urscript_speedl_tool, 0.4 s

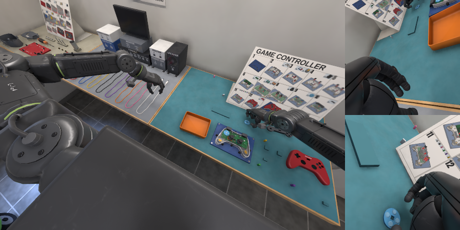R 411 545 295, 0 100 0, -10 0 100, 24, tips 13 14 90, 14 64 91, 5 37 62, -9 34 55, -18 33 50. L -84 443 408, 0 100 0, -98 0 -19, 25, tips 12 -20 105, 20 -58 105, 5 -58 105, -8 -34 55, -18 -33 50. Base. Head 29 59. Camera 566, 0 86 52, 100 0 0

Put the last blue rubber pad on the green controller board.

speedl(in_tool([0.001, -0.002, 0.031, 0.00, 0.00, -0.01]), a=5) # right
rq_move(177) # right
set_thumb([0.000, 0.000, 0.000]) # right
set_index([0.000, 0.000, 0.000]) # right
set_middle([0.000, 0.000, 0.000]) # right
set_ring([0.000, 0.000, 0.000]) # right
set_little([0.000, 0.000, 0.000]) # right
speedl(in_tool([0.000, 0.000, 0.000, 0.00, 0.00, 0.00]), a=5) # left
rq_move(175) # left
set_thumb([0.000, 0.000, 0.000]) # left
set_index([0.000, 0.000, 0.000]) # left
set_middle([0.000, 0.000, 0.000]) # left
set_ring([0.000, 0.000, 0.000]) # left
set_little([0.000, 0.000, 0.000]) # left
set_base([0.000, 0.000, 0.000])
set_head([0.00, 0.00])
